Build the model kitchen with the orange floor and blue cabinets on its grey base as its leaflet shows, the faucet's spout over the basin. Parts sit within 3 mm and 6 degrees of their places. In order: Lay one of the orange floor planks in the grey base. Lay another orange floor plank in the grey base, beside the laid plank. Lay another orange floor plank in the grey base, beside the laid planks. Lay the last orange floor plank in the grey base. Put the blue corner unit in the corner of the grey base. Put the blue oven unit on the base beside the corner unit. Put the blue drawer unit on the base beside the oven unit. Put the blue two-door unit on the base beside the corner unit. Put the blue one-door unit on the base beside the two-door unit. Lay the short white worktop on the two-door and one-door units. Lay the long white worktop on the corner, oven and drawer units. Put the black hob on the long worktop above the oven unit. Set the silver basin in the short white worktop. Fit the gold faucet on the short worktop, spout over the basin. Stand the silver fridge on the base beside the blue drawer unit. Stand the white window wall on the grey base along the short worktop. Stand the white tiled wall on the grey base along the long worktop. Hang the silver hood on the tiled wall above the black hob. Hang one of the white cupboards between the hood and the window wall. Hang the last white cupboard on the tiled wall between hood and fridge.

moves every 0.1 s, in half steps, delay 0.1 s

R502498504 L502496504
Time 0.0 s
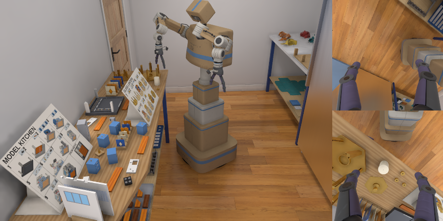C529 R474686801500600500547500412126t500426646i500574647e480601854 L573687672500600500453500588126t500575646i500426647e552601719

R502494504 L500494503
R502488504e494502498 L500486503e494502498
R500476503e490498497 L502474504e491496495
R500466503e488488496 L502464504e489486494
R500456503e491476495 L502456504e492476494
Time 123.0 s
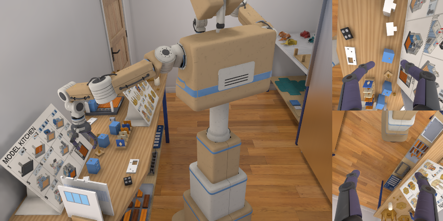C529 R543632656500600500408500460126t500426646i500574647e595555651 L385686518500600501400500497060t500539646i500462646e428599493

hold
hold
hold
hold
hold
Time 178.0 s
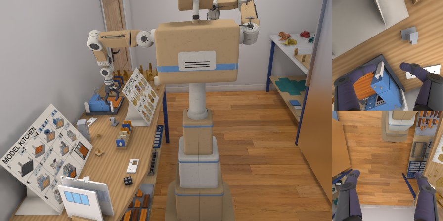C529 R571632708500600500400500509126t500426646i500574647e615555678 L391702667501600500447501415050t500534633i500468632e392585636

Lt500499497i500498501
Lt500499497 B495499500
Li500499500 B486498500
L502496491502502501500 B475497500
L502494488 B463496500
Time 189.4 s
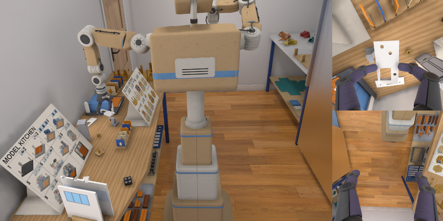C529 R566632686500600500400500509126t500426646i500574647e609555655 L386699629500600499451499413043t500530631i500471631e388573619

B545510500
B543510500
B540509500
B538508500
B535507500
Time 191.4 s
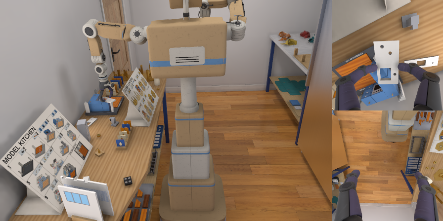C529 R560632730500600500400500509126t500426646i500574647e604555700 L381699674500600499451500413043t500530631i500471631e382573663

L485500516500488500500
L467504538500474500500
L449512557502454501500
L440516562502444501500
L447518550502452501500
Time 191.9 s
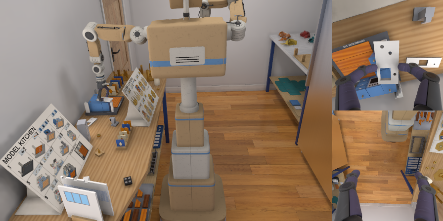C529 R561632730500600500400500509126t500426646i500574647e604555700 L373702683500600500473500404043t500530631i500471631e381578661

L467516528500470500500
L487508513499484502500
L499500502
hold
L504496495502502501500
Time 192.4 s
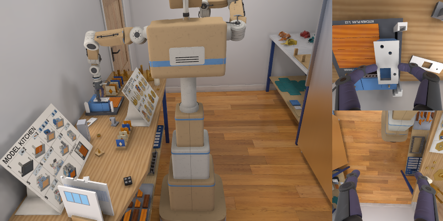C529 R561632730500600500400500509126t500426646i500574647e604555700 L366705689500600499493499400043t500530631i500471631e381590658

hold
hold
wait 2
L501494496
L501492496
hold
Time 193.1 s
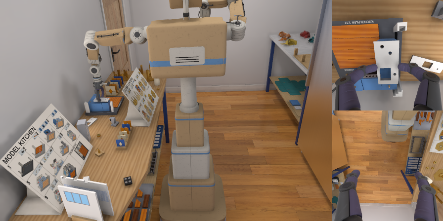C529 R561632730500600500400500509126t500426646i500574647e604555700 L366705689500600500492500400043t500530631i500471631e381590658

hold
hold
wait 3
L503500497501500496500
L503506497503498493500
L503508497502498494500
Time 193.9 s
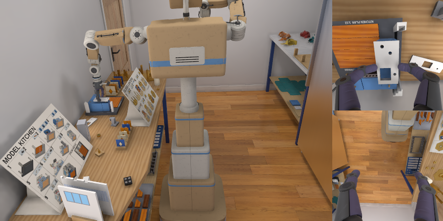C529 R561632730500600500400500509126t500426646i500574647e604555700 L366705689501600500492500400043t500530631i500471631e381590658

L502510494
L504508495
L504506495
L503502497
hold
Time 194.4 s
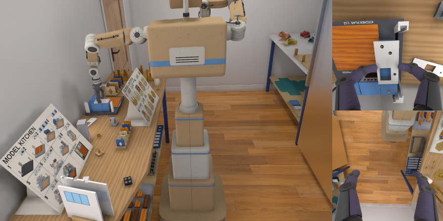C529 R561632730500600500400500509126t500426646i500574647e604555700 L366708689504600501493501400043t500530631i500471631e381595656

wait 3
Lt500495498i500509497
Lt500500501i500501500
Lt500502500i500498500
Lt500504501i500495502
Lt500505501
hold
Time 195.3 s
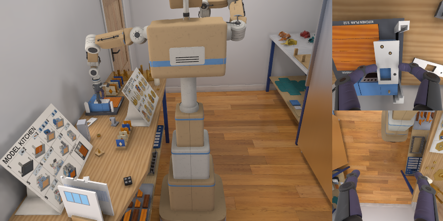C529 R561632730500600500400500509126t500426646i500574647e604555700 L366709689504600501493501400046t500532631i500469631e381595656

L503488497i500499500
L503478497t500499500
L501460496500510500500t500499500
L499442492500524500500
L496432479502544501500
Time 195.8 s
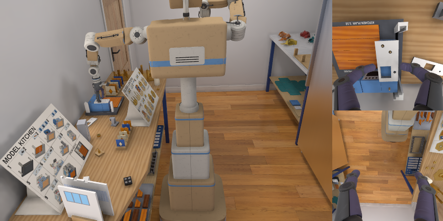C529 R561632730500600500400500509126t500426646i500574647e604555700 L366707689504600501492501400052t500534632i500466633e381590658

L492430462502560501500
L484438446500570500500i500501500
L478454438500574500500
L475472436500574500500
L471484433502576501500
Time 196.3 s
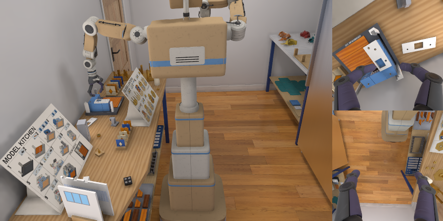C529 R561632730500600500400500509126t500426646i500574647e604555700 L363690679502600500442501419051t500534632i500467633e383569664

L471492433502574501500
L471494431502576501500
L468496428502574501500
L465498423502572501500
L465498428502560501500
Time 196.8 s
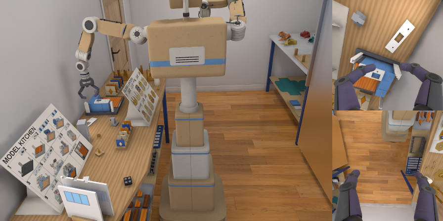C529 R561632730500600500400500509126t500426646i500574647e604555700 L354689662501600499403501474051t500534632i500467633e383568663

L472496442502544501500
L483496463502524501500
L495496483
L499496494
hold
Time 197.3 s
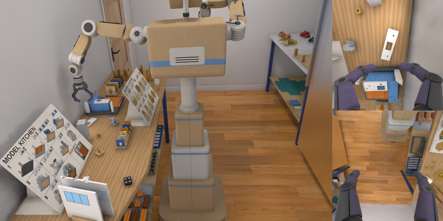C529 R560632730500600500400500509126t500426646i500574647e604555700 L348689650501600500400501507051t500534632i500467633e382573660

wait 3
L501498498
hold
hold
L503498497
hold
L503498497
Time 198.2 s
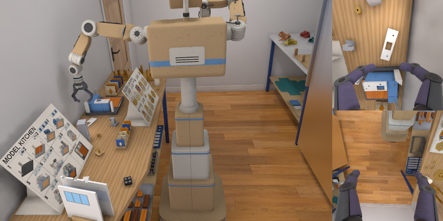C529 R561632730500600500400500509126t500426646i500574647e604555700 L348689650501600500400501507051t500534632i500467633e382573660

R503506497e494508501 L503504497e500510503
R503518497e494520501 L503516497e500522500
R503534497e494536501 L503532497e499534494
R503544497e495546503 L501544498e499544492
R503552497e496552505 L503552497e498550490
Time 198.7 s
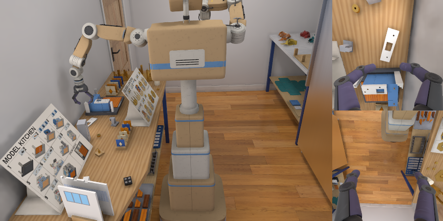C529 R561638730500600500400500509126t500426646i500574647e604559700 L348694650501600500400501507051t500534632i500467633e382577660

R503548497e496546502 L503546497e498546493
R503546497e496546502 L503542497e499544494
R503540497e494544501 L501540498e500542497
R503540497e494544501 L501540498e500544497
R503542497e494544501 L503540497e500544497
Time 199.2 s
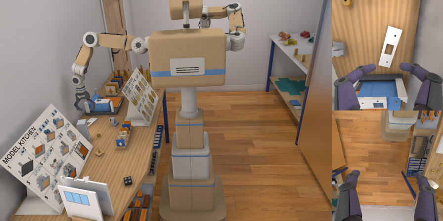C529 R561650730500600500400500509126t500426646i500574647e604571700 L348707650501600500400501507051t500534632i500467633e381589658

R501542496e494544501 L501540498e500544497
R503542497e494544501 L501540498e500544497
R503542497e496546502 L501542498e500546497
R503538497e494544501 L503538497e500542497
R503526497e494534498 L503526497e501530498
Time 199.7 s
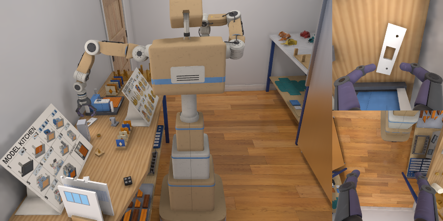C529 R561662730500600500400500509126t500426646i500574647e604583700 L348719650501600500400501507051t500534632i500467633e381600657

R503512497 Le501516498
L503500497
hold
hold
hold
L498500490499520502500
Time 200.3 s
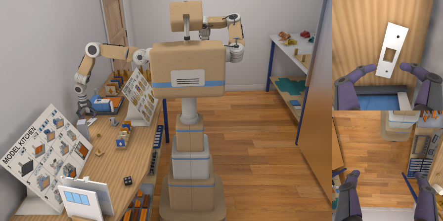C529 R561665730500600500400500509126t500426646i500574647e604588700 L348721650501600500400501507051t500534632i500467633e382604657

L493502484500538503500
L494508485502544501500
L498512490502538501500
L499508494500524500500
hold
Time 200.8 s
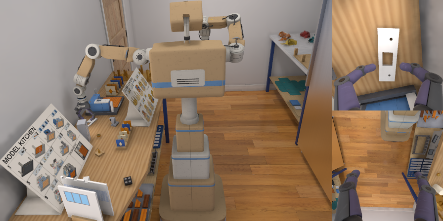C529 R561665730500600500400500509126t500426646i500574647e604588700 L346723648500600500406500534051t500534632i500467633e381607657

hold
hold
hold
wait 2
L503516500
L503534500
